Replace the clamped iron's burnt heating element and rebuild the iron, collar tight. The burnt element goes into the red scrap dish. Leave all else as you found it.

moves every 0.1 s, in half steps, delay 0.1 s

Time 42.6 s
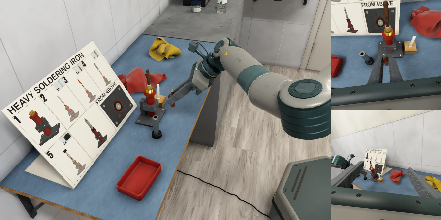C540 R574598537406507466469529591128e703610612 L497660450434574514521500598015e568596360

L504570501
L503548499
L503534499
L503524499
L504516501
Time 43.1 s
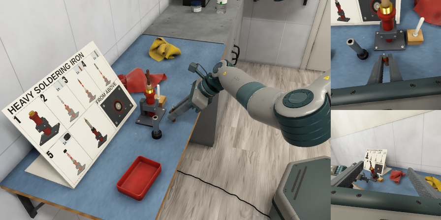C540 R574598537406507466469529591128e703610612 L497673449434574514521500598015e568600362

hold
hold
L503500499500500500523
hold
hold
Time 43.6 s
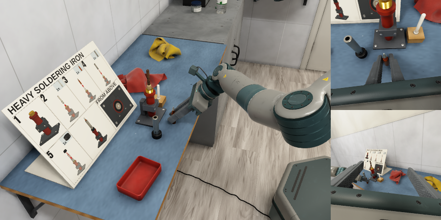C540 R574598537406507466469529591128e703610612 L498676449434574514521500598035e569602362

hold
L500492500
L502478501
L502456501
L503426499
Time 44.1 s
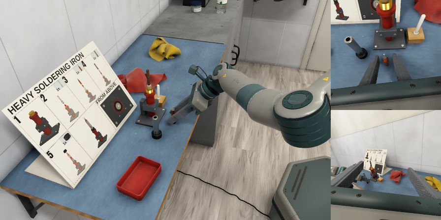C540 R574598537406507466469529591128e703610612 L497674449434574514521500598038e569601362

L503400499e489454491
L500382500
L497374505
L485374516
L471380526501502503500
